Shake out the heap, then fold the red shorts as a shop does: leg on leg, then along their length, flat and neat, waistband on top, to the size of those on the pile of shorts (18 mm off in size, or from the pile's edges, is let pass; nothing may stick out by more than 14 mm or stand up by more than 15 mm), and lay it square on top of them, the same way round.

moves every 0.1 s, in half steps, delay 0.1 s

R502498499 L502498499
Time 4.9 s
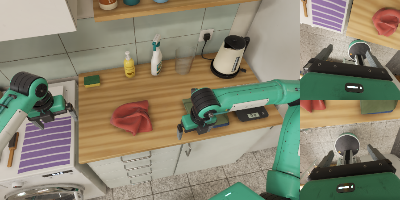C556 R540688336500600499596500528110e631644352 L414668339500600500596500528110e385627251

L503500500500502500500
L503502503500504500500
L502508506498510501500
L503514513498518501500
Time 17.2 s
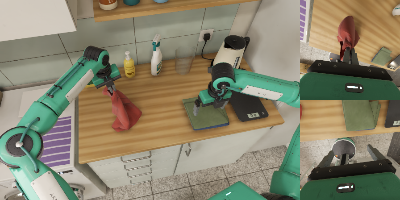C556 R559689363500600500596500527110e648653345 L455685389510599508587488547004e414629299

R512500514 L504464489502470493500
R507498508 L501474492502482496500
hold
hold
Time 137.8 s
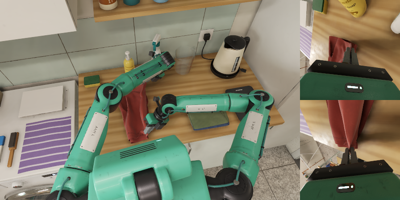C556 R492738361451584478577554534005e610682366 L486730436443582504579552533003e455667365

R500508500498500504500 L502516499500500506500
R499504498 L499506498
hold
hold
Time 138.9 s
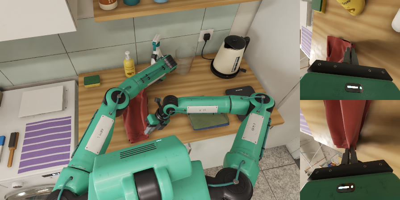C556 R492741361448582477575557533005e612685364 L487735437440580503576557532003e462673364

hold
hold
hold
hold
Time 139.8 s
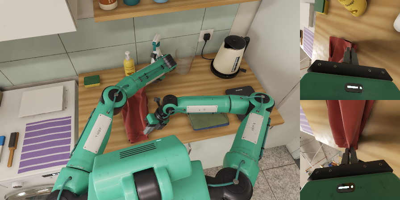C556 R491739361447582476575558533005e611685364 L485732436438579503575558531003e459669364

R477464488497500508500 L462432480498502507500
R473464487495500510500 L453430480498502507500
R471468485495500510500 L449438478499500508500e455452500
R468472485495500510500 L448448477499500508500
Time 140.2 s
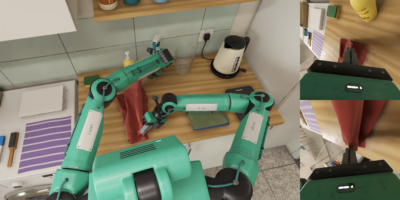C556 R487733359443578475572562531003e610683365 L479720434436577503574561530003e449659365

R468476485496500511500 L445458476498500507500
R467480484495500510500 L441466475497500505500e452464497
R467482484497500508500 L437472473495498507500e457456490
R464482483497500508500 L434474470e453456488
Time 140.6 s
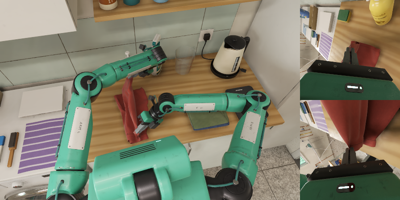C556 R480727356437573472567569529003e607685367 L467710429431573503570565529003e438649365

R464484483497500508500 L430478468495498504500
R463486482497500508500 L424480468495498504500
R463490482497500508500 L424484468495498504500
R468492485497500508500 L433488471497498505500
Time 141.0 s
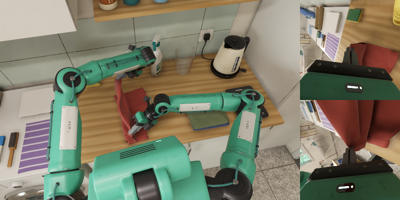C556 R473724353433568470562573527003e602686369 L452705423429570500568568528003e425641362

R474494485498500507500 L446492475497498505500e461488489
R484496490498500504500 L463496482e477490491
R491498492500500503500 L478496487
R496498495 L491498492
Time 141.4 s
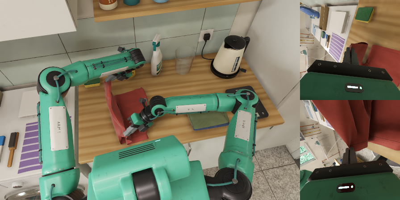C556 R468723351430565469559576526003e598688371 L440704418427569498566570527003e415637359

R497498497
L499498498
hold
hold
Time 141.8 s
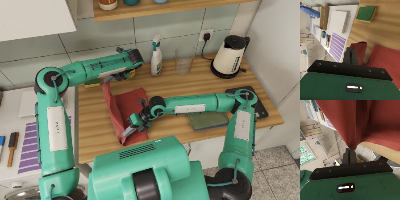C556 R467723351430564469559577526003e598688371 L439704418427568498565570527003e414637359

hold
hold
hold
L502498499
hold
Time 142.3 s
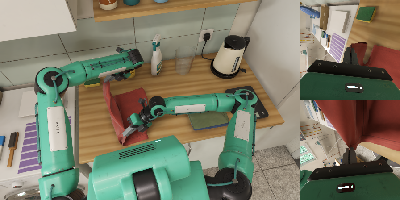C556 R467723351430564469559577526003e598688371 L439704418427568498565570527003e414637359

hold
hold
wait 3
R502500499 L504500499
R506502500 L510502502
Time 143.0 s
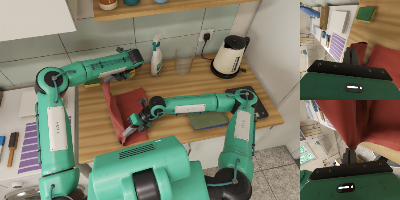C556 R467723351430564469559577526003e598688371 L439704418427568498565570527003e414637359

R511504504 L518508506
R517508504 L526512509502502499500
R519510507 L536516514
R522514507 L540520516503502497500
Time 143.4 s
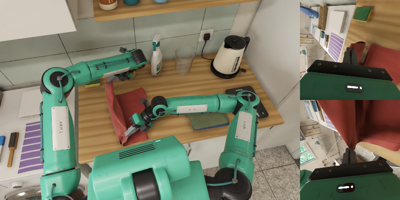C556 R469724352430564469559577526003e600689370 L443706419427569498566570527003e417639360

R523516509 L543528516505502496500
R522516507500500497500e521502490 L543532516506502495500
R521516509e516500491 L543536516506504495500
R519518507 L542536514506504495500
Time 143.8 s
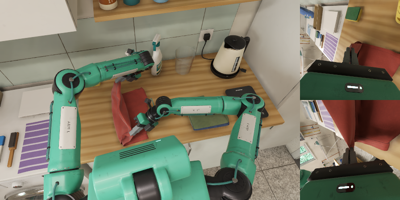C556 R475728354430565469559576526003e605691367 L453712424429571501568567529003e425644363

R521520506500500497500 L540538513506502495500
R519518507 L539538514506502495500e540530510
R518516506503500497500 L539540514506502495500
R518518506 L540538513506504495500
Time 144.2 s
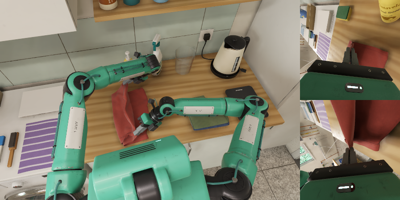C556 R479732356431566469560575526003e608691365 L461720427432573505571564530003e432650365

R519518507502500496500 L540538513506504492500
R519518507 L540538513506502492500
R518518506502500496500 L539538514508502493500
R518520506502500496500 L540536513508502493500
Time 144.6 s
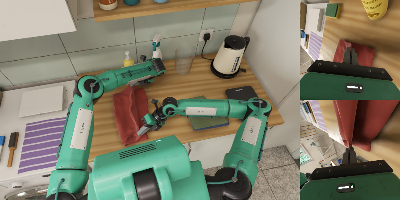C556 R483736358433568470562574527003e611692363 L471729431436576510574559531003e439657366

R519518507 L540536513506502492500
R518518506502500496500 L537534513506502492500
R514514504 L533530511508504493500e534526500
R511512504 L525522510506502495500e530520498
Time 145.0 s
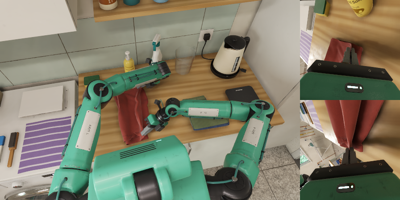C556 R488740359434570471564572528003e614693361 L479737434440579514578554533003e446664366

R507508502502500499500 L517514504
R503504500 L508508501503500497500
L503504500
hold
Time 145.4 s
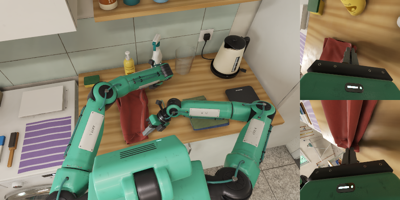C556 R489742360435570471564571528003e615694360 L483740435441579516579551534003e450666366

R499498498
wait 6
L497496497
hold
L497498497
hold
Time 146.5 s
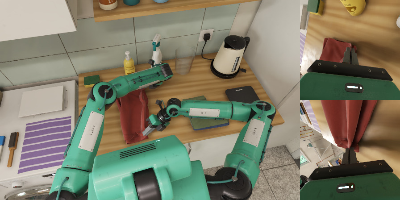C556 R489742360435570471564571528003e615694360 L483740435441579516579551534003e450666366

hold
R503502497 L500502497
R507506499 L502506499
R508508501 L504508499500500497500
R507506502 L504508499
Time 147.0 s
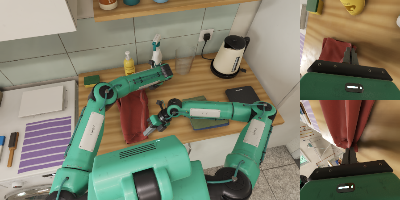C556 R490743360435570471564571528003e616694359 L483741435441579516579551534003e450667366

R508506501 L503508497
R508506501 L503508497502502499500
hold
hold
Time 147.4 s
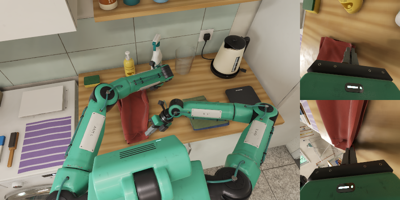C556 R492745361435570471564571528003e618695358 L484744435443580517580550533003e451669366

hold
R499498498500500500519 L499498498500500500519
hold
R500496497 L499496496
R497494497 L497494497
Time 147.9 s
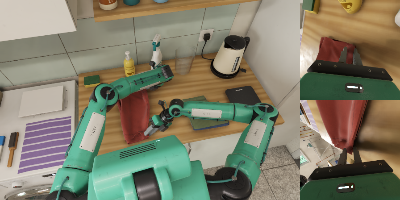C556 R492744361435570471564571528020e618695358 L484744436443580517580550533019e451669366

R497492497 L497492497
hold
hold
hold
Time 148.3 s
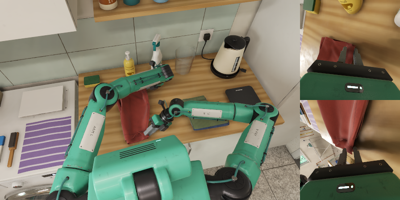C556 R492744361435570471564571528022e618694358 L484743435443580517580550533022e451668366

R503494500 L503494497
R511488504 L510486496
R525478507 L520472496
R533470511502500499500 L524462495500498497500
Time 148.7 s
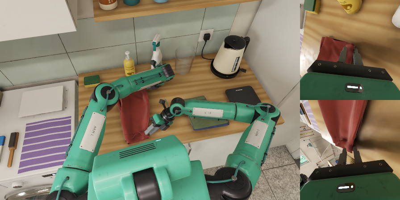C556 R494742362435570471564571528022e619694357 L486741435443580517580550533022e452668366

R526462509503500492500e514466498 L519454489501498492500
R512458505507500483500 L504448480498498486500e469462501
R499456498510500478500 L484446469499496480500e440450504
R496458495512500474500 L470448462497496476500e416446501
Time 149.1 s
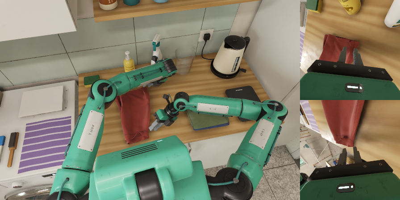C556 R499735364440576474569565530022e622687356 L489732433448584516583545534022e450662366

R496460493512500474500 L463448458498496473500e401456499
R495460491512500474500 L456448456498494473500e396462493
R492458491512500474500 L455450454497494476500
R489456491513500473500 L455450457497496476500
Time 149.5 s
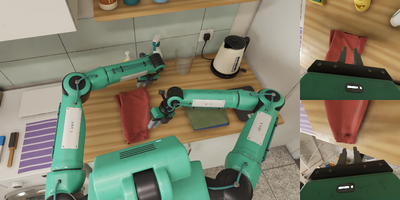C556 R498726363455587481580548535022e616676362 L482721425464592513588529536022e429651365

R488454489513500473500 L460448460495496476500
R487452488510500472500 L463448461493496477500
R484450488510500472500 L464448462492498478500
R480450486512500474500 L466448464490498479500
